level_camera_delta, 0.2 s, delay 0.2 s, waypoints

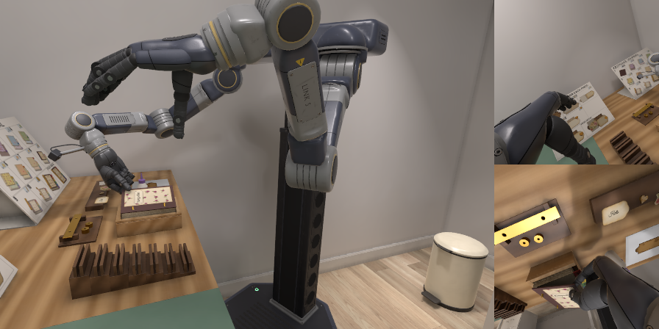R -338 280 755, 80 33 -49, -8 88 47, 0, tips 15 39 124, 17 56 126, 6 45 63, -10 43 56, -22 41 51. L -152 33 404, -46 87 17, 88 44 16, 96, tips 15 12 123, 21 -106 124, 4 -106 125, -13 -107 122, -28 -104 102. Base. Camera 371, 0 25 97, 100 -2 0

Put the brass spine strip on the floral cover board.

R500500500498500499505t500494500i499505500m500499509r500499504l500498505 L500501499501501499500 B500500500
